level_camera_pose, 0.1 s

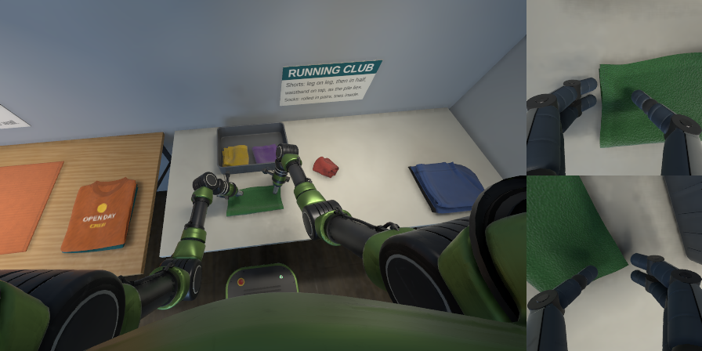R 72 924 456, -2 99 14, 31 -13 94, 40, tips 0 -29 145, 12 28 147, -12 28 147. L -159 926 404, -3 97 24, 100 4 -4, 42, tips 0 30 146, 12 -29 147, -12 -29 147. Base. Camera 1775, 0 88 48, 100 0 0
R518731364498599514531487594040t500500500i500500500m500500500 L460731351497597524600504496042t500500500i500500500m500500500 B500500500

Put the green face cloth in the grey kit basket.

R520725363496598521538482591045t500498500i500502500m500502500 L462726350498598520600503499049t500503500i500496500m500497500
